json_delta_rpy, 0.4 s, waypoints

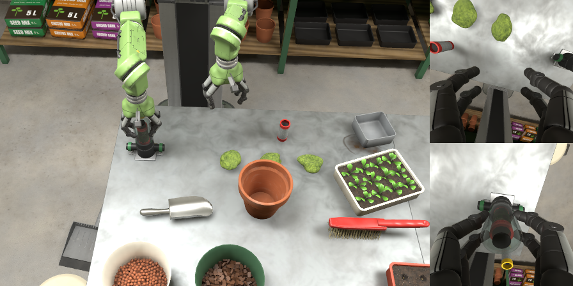R 598 -103 1005, 0 0 -100, 18 -98 0, 36, tips 19 -26 145, 18 26 145, -18 27 145, -18 -27 146. L 530 149 1090, 0 0 -100, 29 -96 0, 70, tips 18 44 147, 18 -43 147, -18 -43 147, -18 43 147. Base. Camera 1456 144 2110, -60 -1 -80, -5 100 2

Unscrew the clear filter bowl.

{"right": {"position": {"x": -0.1, "y": -0.2, "z": 0.4}, "rotation": {"roll": 0.1, "pitch": 0.1, "yaw": 38.7}, "grip": 0.17, "thumb": {"thumb_x": -1.3, "thumb_y": 32.0, "thumb_z": -15.4}, "index": {"index_x": 0.0, "index_y": -46.9, "index_z": -26.7}, "middle": {"middle_x": 0.0, "middle_y": -47.8, "middle_z": -26.6}, "ring": {"ring_x": 0.0, "ring_y": 48.1, "ring_z": -27.6}}, "left": {"position": {"x": 0.1, "y": 0.1, "z": -0.1}, "thumb": {"thumb_x": 0.0, "thumb_y": -0.2, "thumb_z": 0.0}, "index": {"index_x": 0.0, "index_y": -0.3, "index_z": 0.0}, "middle": {"middle_x": 0.0, "middle_y": -0.3, "middle_z": 0.0}, "ring": {"ring_x": 0.0, "ring_y": 0.4, "ring_z": 0.0}}}
